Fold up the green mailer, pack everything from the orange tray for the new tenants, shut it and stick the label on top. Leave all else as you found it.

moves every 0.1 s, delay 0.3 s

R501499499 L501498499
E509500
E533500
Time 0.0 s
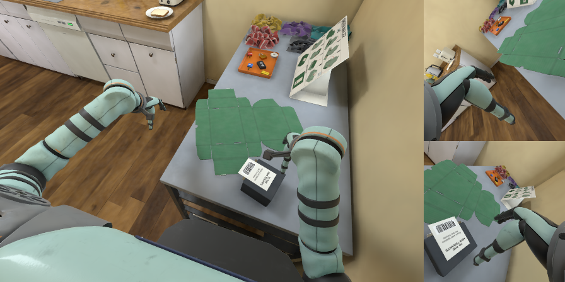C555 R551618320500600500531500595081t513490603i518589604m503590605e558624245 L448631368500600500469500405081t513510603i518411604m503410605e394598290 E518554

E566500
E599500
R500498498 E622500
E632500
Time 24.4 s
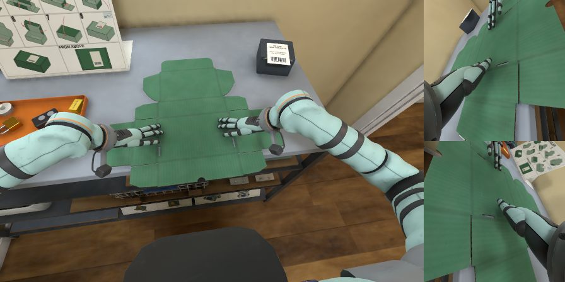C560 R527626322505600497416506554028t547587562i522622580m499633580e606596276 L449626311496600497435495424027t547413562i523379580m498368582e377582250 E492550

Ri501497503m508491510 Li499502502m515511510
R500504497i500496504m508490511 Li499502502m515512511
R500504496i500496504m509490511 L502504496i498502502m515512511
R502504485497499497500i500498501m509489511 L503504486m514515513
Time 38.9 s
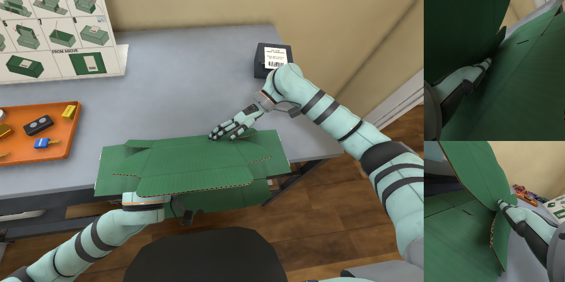C560 R522621320492590457403482481026t546587563i522622580m507629584e595591291 L489632298524595519471526408026t547413562i522380582m504369583e412620232 E492550

Rm497498503 Lm494533524
Ri506491509
Ri506491509m498499501
Rm498499501
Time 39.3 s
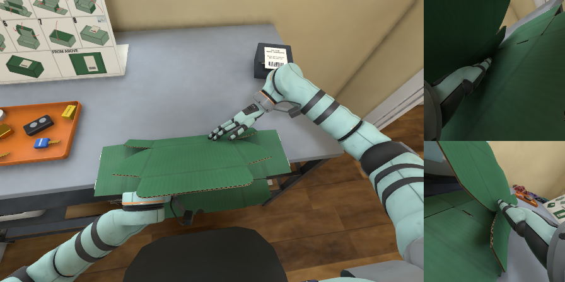C560 R522621320492590457403482481026t546587563i522621580m505629585e595591291 L489632298524595519471526408026t547413562i522380582m504369582e412620232 E492550

hold
Li498509509
hold
Ri506491509m500499501
hold
Rm501499501 Li498509508
hold
hold
Ri506491508
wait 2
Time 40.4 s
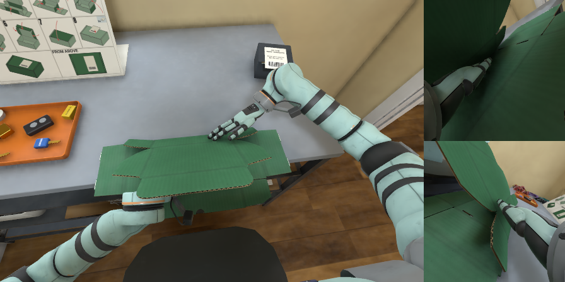C560 R522621320491590456403482481025t546587563i523621581m503628586e595591291 L489632298524595519471526408026t547413562i522380582m504369582e412620232 E492550

Rm501500501
Ri506491509 Li497509509
hold
Rm501500500
hold
Ri506491508 Li498509508
Rm501500499
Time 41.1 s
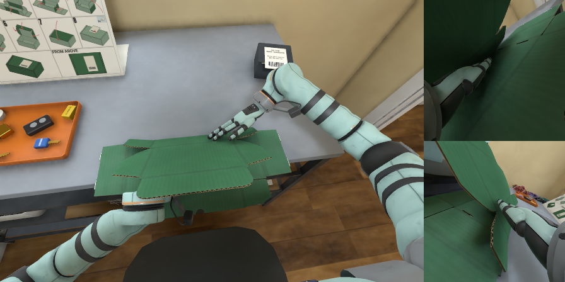C560 R522621320491590456403482481025t546587563i523621581m504629586e595591291 L489632298524595519471526408026t547413562i522380582m504369582e412620232 E492550

Rm501499500
Rm501500499 Li498509509
Rm500499500
Rm500499501 Lm493533524
Ri505490509m500500501 Li498508508
Rm500501500
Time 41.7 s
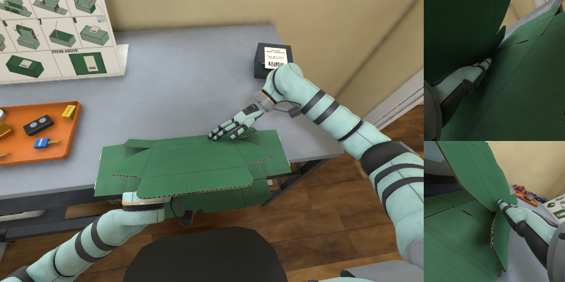C560 R522621320492590456403482481025t546587563i523621581m504629585e595591291 L489632298524595519471526408026t547413562i522380582m504369582e412620232 E492550

Rm499500500
hold
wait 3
Ri505490509
hold
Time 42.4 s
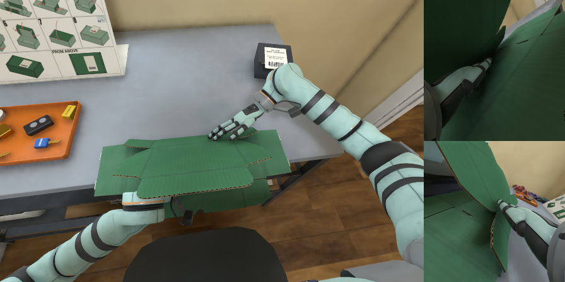C560 R522621320492590456403482481025t546587563i523620581m503629585e595591291 L489632298524595519471526408026t547413562i522380582m504369582e412620232 E492550

R496499507504500500500
R491495517507503500500i505490510
R490496525504504500500i503492507
R492500530499503500500i500496504 Li499508508
R493506531498502504500i498495504
R493511529499502509500i498503498 Lm494533524
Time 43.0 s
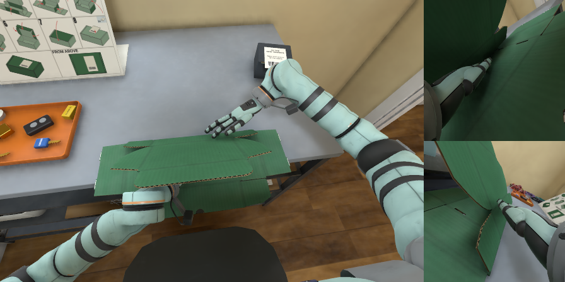C560 R519620325489592461403482484022t546587563i528613588m503629585e593591293 L489632298524595519471525408026t547413562i522380581m503369582e411620233 E492550

R495515526502503512500i496509492
R498516522506503513500i496510490 L498516498
R499511514506502509500i497506494 L498502498
R499504506i498503497 L498485498489501503500m494533524e511501517
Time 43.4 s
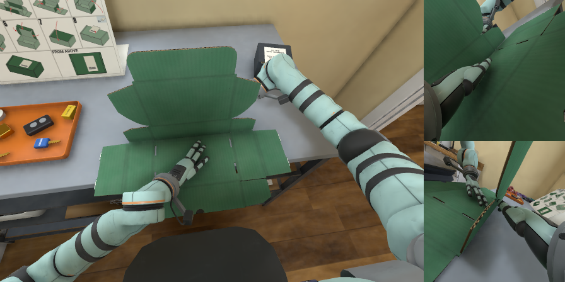C560 R516623337479589459405472488021t546587563i526611590m503629585e584591298 L489632298524595519471525408026t547413562i522380581m503368582e412620233 E492550

L497478501491509505500i499504504m495531521e503494530
R500499499501501500500i500501499 L495478504494519508500i501496496m497529515
L494480506495525509500i501494494m499518509
L494482507497527509500i501494494m500508503
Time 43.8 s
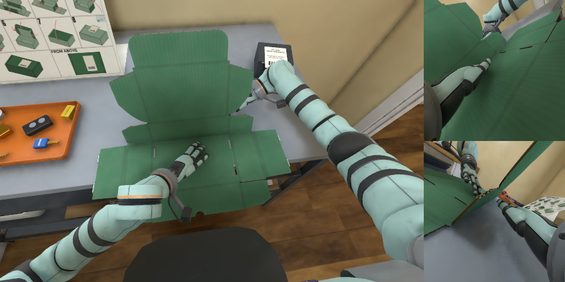C560 R516627342469588464408463488025t546587563i523620582m503629585e579593297 L489626298522597514468521408016t547413562i521387589m499383596e413620234 E492550

L494483508498528509500m504479490
L494483508498529508500i500498498m505473485
L494483508499528508500m506475485
L494483508499527508500m504487490
